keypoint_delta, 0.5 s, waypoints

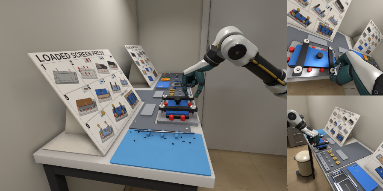R 181 184 566, -2 100 3, -76 -3 65, 13, tips 15 27 124, 15 67 126, 6 43 73, -10 40 66, -22 40 59. Base. Camera 240, -2 31 95, 100 6 0

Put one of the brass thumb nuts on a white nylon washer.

R470474549506501494496501503t500496500i500505500m500500500r500500500l501499501
